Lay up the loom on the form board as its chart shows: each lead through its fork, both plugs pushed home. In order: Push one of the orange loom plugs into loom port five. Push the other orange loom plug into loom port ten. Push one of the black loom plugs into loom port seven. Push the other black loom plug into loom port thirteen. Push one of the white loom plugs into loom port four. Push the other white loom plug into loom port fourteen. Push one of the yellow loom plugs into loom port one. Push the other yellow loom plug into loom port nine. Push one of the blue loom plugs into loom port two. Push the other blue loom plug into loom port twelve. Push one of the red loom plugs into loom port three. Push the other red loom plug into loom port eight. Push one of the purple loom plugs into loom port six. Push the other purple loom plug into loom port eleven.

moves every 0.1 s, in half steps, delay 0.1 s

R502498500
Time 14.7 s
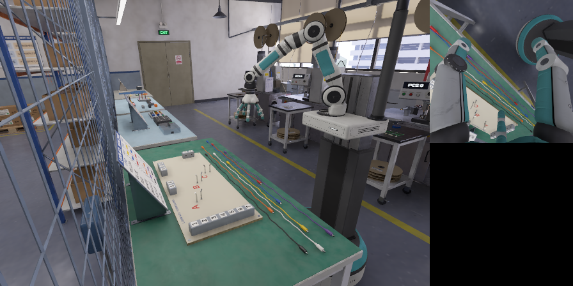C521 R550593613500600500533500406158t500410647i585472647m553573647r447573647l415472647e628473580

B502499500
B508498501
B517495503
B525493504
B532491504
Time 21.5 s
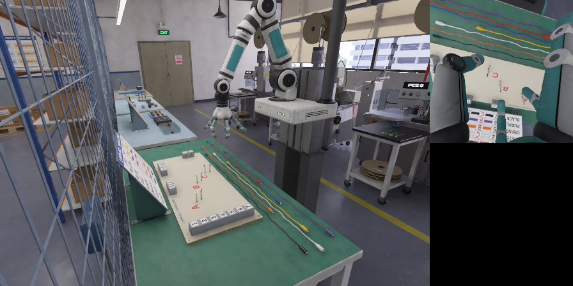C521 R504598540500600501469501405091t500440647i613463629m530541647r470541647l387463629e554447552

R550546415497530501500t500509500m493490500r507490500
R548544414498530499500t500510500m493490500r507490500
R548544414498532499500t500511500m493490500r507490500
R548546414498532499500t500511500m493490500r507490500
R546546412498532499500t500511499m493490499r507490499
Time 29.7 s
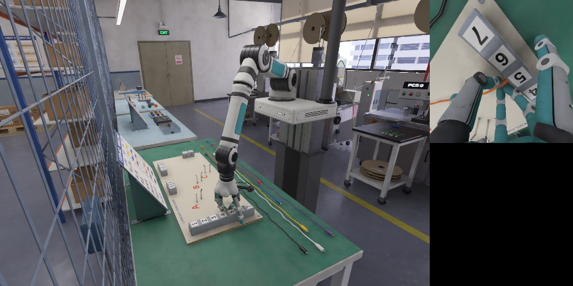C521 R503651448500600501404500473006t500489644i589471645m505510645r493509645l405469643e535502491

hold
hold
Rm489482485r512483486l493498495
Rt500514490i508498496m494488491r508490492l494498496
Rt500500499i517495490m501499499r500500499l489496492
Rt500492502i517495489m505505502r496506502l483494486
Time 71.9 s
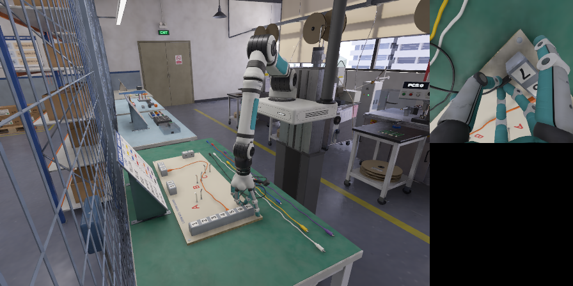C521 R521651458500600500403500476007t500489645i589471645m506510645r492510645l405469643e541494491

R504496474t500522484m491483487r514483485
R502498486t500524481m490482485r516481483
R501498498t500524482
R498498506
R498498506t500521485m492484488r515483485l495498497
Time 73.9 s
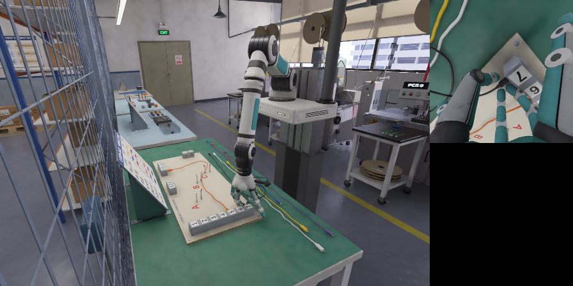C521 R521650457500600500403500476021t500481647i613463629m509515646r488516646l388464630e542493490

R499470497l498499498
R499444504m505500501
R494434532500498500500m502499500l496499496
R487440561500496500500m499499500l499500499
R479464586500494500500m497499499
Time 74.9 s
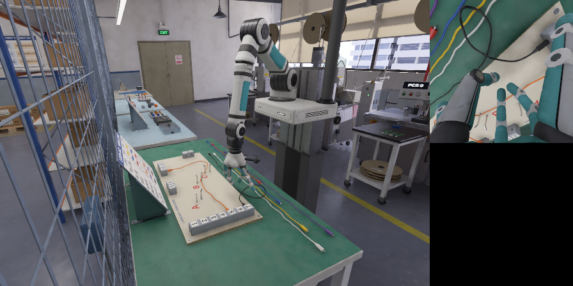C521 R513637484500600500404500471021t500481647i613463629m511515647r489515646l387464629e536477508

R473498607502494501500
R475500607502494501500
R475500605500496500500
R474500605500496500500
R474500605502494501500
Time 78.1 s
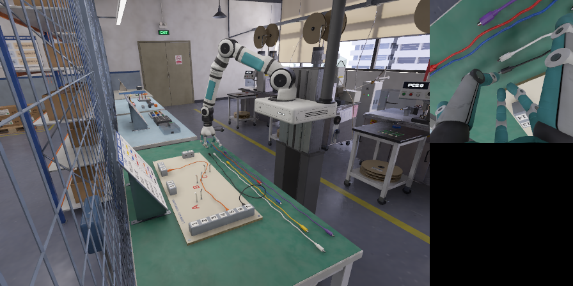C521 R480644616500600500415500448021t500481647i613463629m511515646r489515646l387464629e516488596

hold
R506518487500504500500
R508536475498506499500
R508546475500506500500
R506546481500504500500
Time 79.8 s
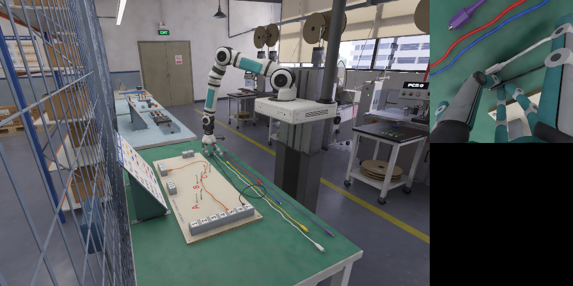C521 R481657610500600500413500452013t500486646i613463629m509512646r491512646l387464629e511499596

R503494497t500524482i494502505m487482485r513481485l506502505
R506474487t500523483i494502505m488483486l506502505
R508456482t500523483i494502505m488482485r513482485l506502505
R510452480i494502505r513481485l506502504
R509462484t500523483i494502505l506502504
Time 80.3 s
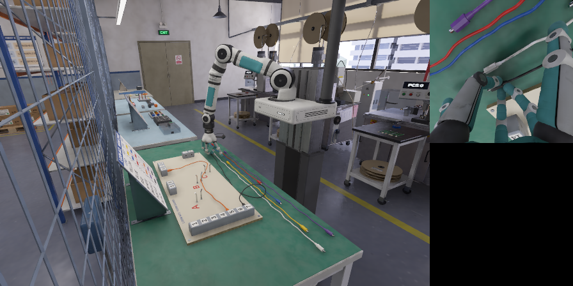C521 R482653608500600500413500452007t500489644i606466635m506510644r493510645l396466636e512494594

R505480491t500519486i494502504m490485488r511484488l506502504
Rt500516490i497501502m492488491r509487491l507502504
Rl507502504
Ri498501501l507502504
Rl506502503
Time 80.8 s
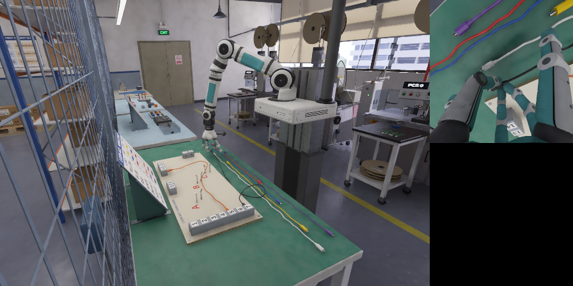C521 R483648606500600500413500452007t500489645i599468641m507510644r493510645l405469642e513489592

R503496499
R504474493t500515490i497501502m492489492r508488491
R508444488
R507418490
R505406497500502500500
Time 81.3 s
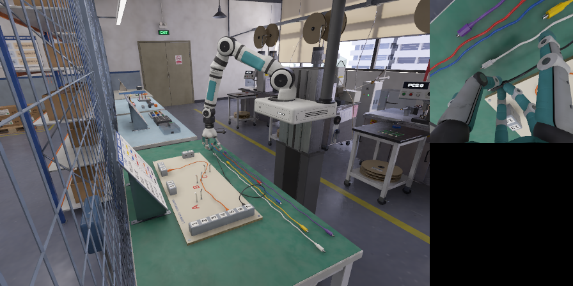C521 R483643605500600500412500452008t500489645i595469643m507510645r493510645l411471645e516484590

R500400513500504500500t500517489m491487491r509487490
R498398527t500519487m490485489r510485489
R494400538500502500500t500521485m489484487r512483487
R493402544500504500500r511484487
R491402550t500520486m489485488
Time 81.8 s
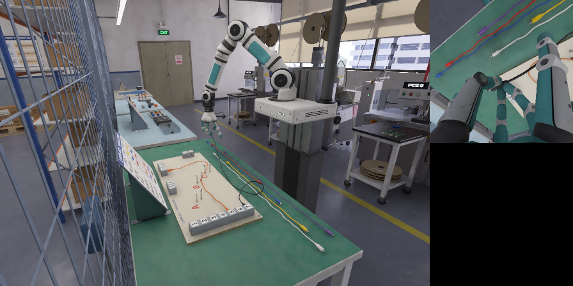C521 R483616609500600500411500453007t500489645i594470643m506509645r493510645l411471645e530466586

R488402553500504500500m490485488
R489404555
R490406553501504498500
R490404553
R488404553500504500500
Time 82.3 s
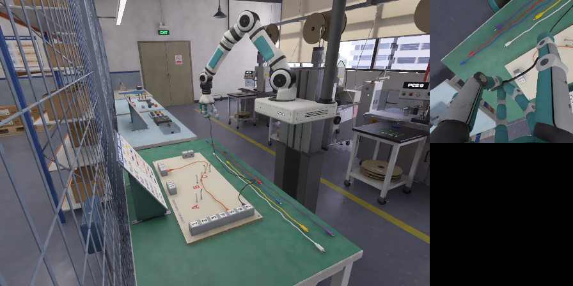C521 R479590624500600500410500457007t500489645i594470643m506509645r493510645l411471645e543457585

R484404552
R476406549
R461414538500498500500
R446424525500496500500
R429442507502492501500
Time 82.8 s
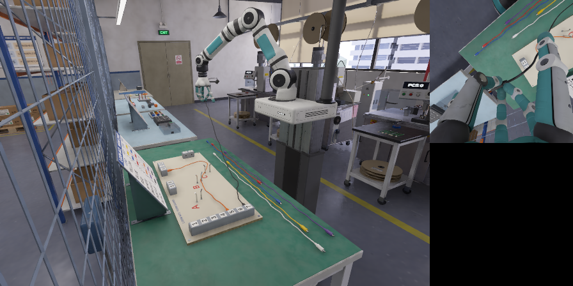C521 R473564637500600500409500458007t500489645i594470643m506509645r493510645l411471645e547454585

R419462491501488503500t500516490m492488492r509487491l501500500
R414482480501486503500t500515490r508488491
R415494471501484503500t500518488m491487490r510486490
R418500468501484503500t500515490m492489491r508488491
R420500469501486503500t500514491m493490492r508489492
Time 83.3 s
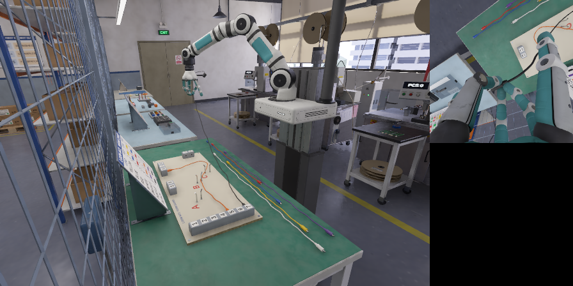C521 R451555635499600501415499448007t500489645i594470643m506509645r493510645l412471645e536461586

R445518468501490503500t500513492m494491493r507490493
R477540466499494502500
R504554468498498499500l499500500
R512558468499500497500
R505556456499504497500
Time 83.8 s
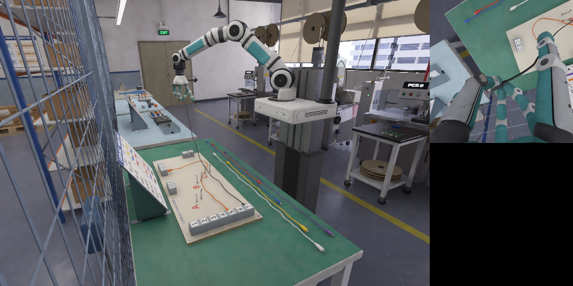C521 R438563626499600501419499441008t500489645i594470643m507509645r493510645l412471645e527468585

R494552439498508499500
R478542422500512500500
R465530410500518500500
R457520403500520500500t500514491i500500499m493490493r507489492
R455518402500520500500t500516490m492488492r509487491
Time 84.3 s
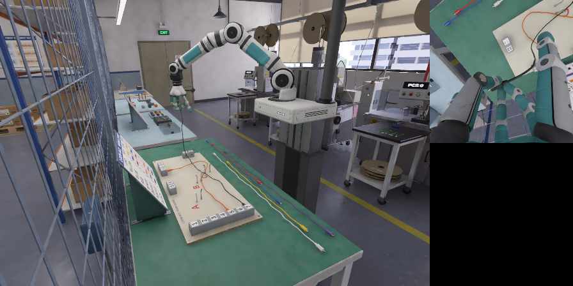C521 R434577608500600500414500449008t500489645i594470643m507509645r493510645l411471645e522471579

R455520402499520502500t500518488m491487490r510486490
R455520402499520502500t500519487i496501502m490486489r510485489
R459526403499520502500t500518487i495501502
R462536406500520500500t500518488m491487490r510486489
R473552418498520499500
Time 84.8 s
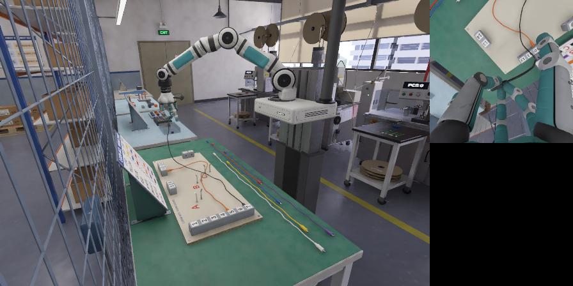C521 R421583582500600500406500467007t500489645i591470644m506509645r493510645l411471645e514478569

R486572431497522501500
R504590453499522502500
R520598475499518502500
R535600496499510502500
R541598511499504502500
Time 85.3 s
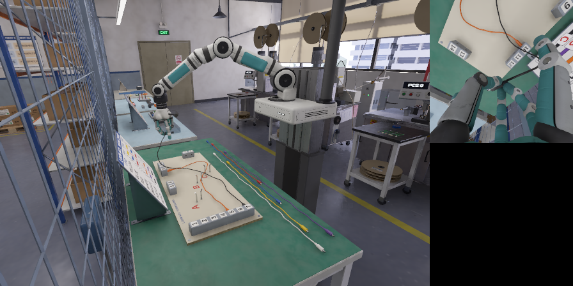C521 R419604566501600500401501486007t500489645i589471645m506509645r493510645l411471645e506489562

R550590526500492500500
R559578539500480500500
R564564551499470502500t500516489m492488491r509487490
R564552556499464502500t500512492m494491493r507490492l501500500
R562548557500464500500t500514490m493489492r508488491
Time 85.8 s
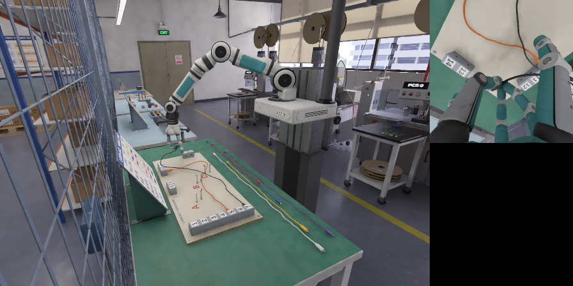C521 R432628573500600500403500474007t500489645i589471645m506509645r493510645l411471645e505493567

R559550554500464500500t500517489m492487491r509486490
R544556541500470500500t500520486m490486489r511485488l499500500
R528562525500480500500m490485488r511484487
R513558512
R505548504502500501500t500516489m492488491r509487490l501500501
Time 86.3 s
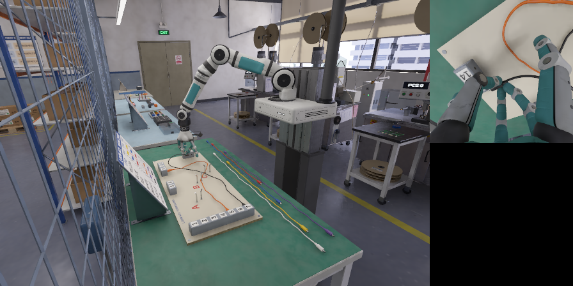C521 R445643586500600499415499448007t500489645i589471645m506509645r493510645l411471645e504498575

R504528501t500514491m494490493r508489492
Rl501500500
R502498501500502500500
hold
R503496499
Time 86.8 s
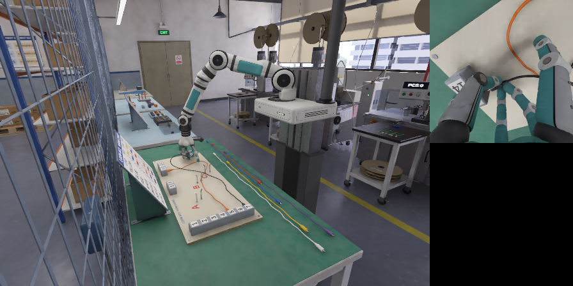C521 R446650586500600500415500448007t500489645i589471645m506509645r493510645l412471646e502503575

R504472493
R506444487
R504420489502498501500
R500406494
R492400506499498502500t500516489m492488491r509487490l499500500
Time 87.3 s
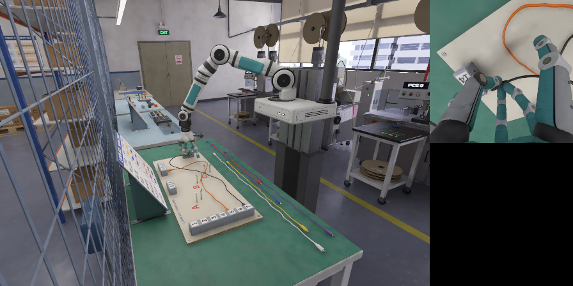C521 R446640585500600500415500448007t500489645i589471645m506509645r493510645l412471645e505495574

R486398519499496502500t500519487m491487490r510485489
R480400529501494503500
R474402538501494503500
R472404544501494503500l501500500
R471404547501494503500t500516490m492488492r509487491
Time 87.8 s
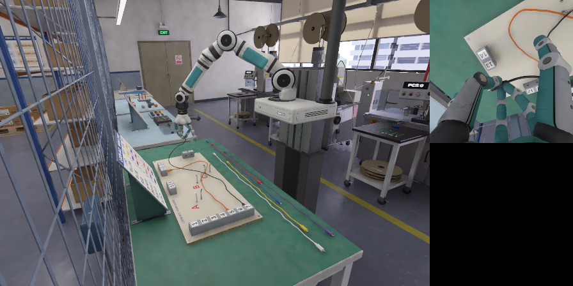C521 R441613590497600501417498444007t500489645i589471645m506509645r493510645l411471645e514479574

R468406549501494503500t500514491m494490493r507489492
R468406549501494503500
R468406549501492503500t500513491
R468406549503492503500
R471406547503494503500
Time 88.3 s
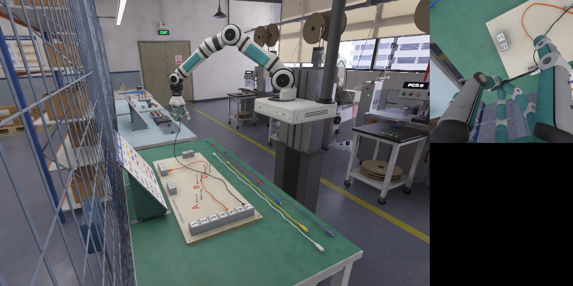C521 R432588603494600502421497439007t500489645i589471645m506509645r493510645l412471645e520473578

R471406547501494504500
R472406550501494503500t500515491m493490493r508489492
R476410549501496503500
R497426549t500516490m492489492r509488491l499500500
R523448547501504498500t500516489
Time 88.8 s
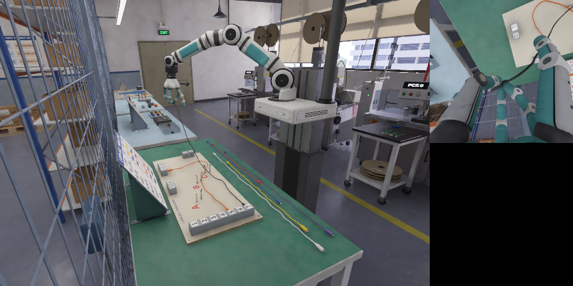C521 R423563617492600503424496435007t500488645i589471645m506509645r493510645l412471645e521473582

R542470540499508496500t500514491m493490493r507489492
R549486532497508495500
R549496526497508495500m494490493
R545498523497508495500
R531498514499506496500
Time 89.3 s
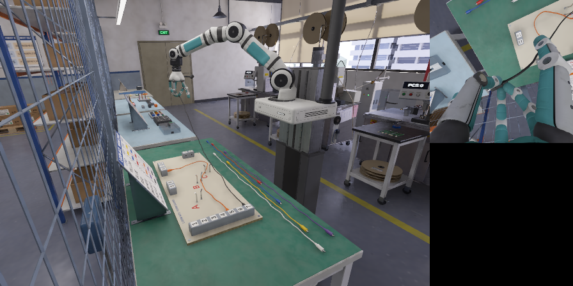C521 R433555628495600502421497439007t500489645i589471645m506509645r493510645l411471645e527469585

hold
hold
hold
hold
hold
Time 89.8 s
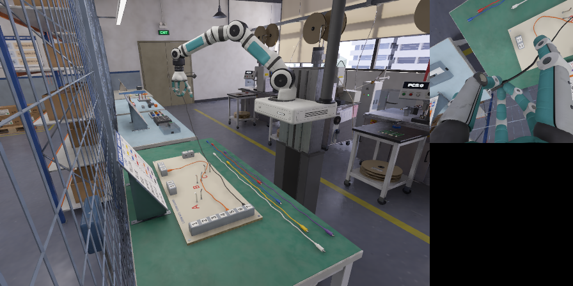C521 R436555629497600502419498441007t500489645i589471645m507509645r493510645l411471645e528468586

hold
hold
hold
hold
R507516492
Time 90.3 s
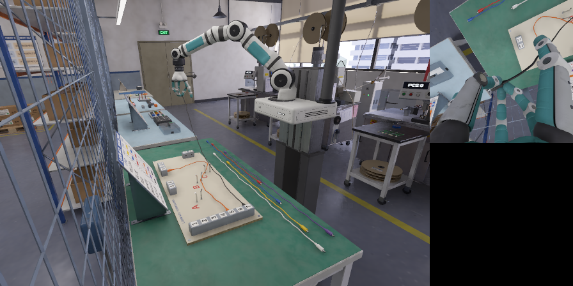C521 R436555629497600502419499441007t500489645i589471645m507509645r493510645l411471645e528468586

R512536483499500497500
R513546477
R513546477
R515544478498500499500
R515544478499500497500r507490493
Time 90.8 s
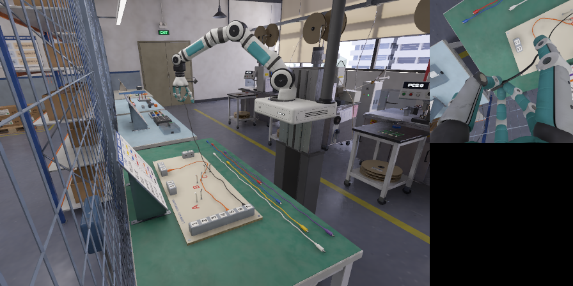C521 R438565625498600501419499441007t500489645i589471645m507509645r493510645l411471645e527468585

R513542479
R512536483
R508520488498500499500
hold
hold
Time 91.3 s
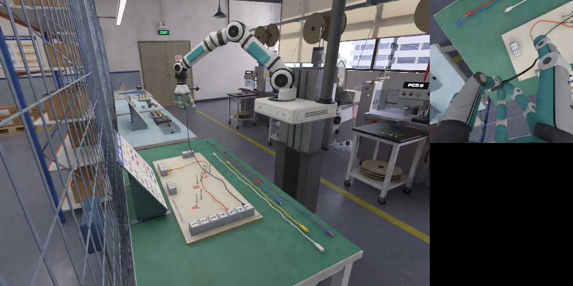C521 R441575621500600500419500441007t500489645i589471645m507509645r493510645l411471645e526469584

hold
R490504472500504500500
R474512442500510500500
R462516419502516501500
R459518410502520501500
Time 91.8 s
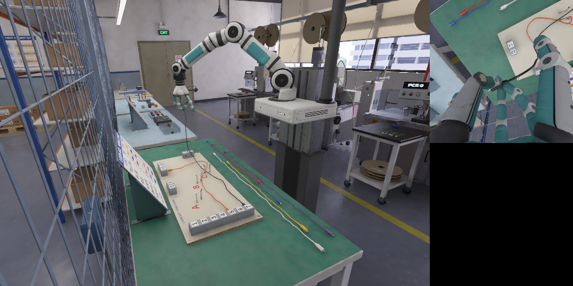C521 R438577615500600500417500444007t500489645i589471645m507509645r493510645l411471645e524470582

R458520407500520500500m493490493r507489493
R458520407498518499500t500517489m492488491r508487491
R456518407499518502500t500519487m491487489r510485489
R456522407499520502500m490486489r510485488
R460528408499520502500
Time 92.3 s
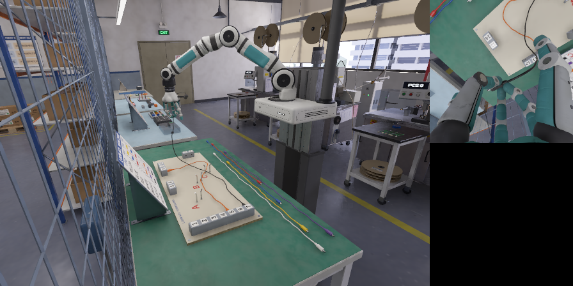C521 R425583589500600500408501460007t500489645i589471645m506509645r493510645l411471645e516476572

R465538411500520500500
R478558424500522500500
R494576439499522502500
R511590464499520502500t500520486
R526596485499516502500
